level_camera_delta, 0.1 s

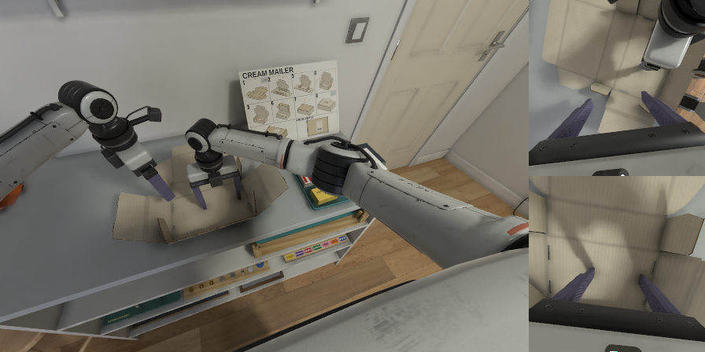R -141 528 370, 0 100 1, 94 0 34, 103. L -303 421 354, 0 99 14, 72 10 -68, 114. Base. Head -18 48. Camera 543, 0 74 67, 100 0 0

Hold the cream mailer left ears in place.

R502516499500499500501 L493507516498519502504 B500500500
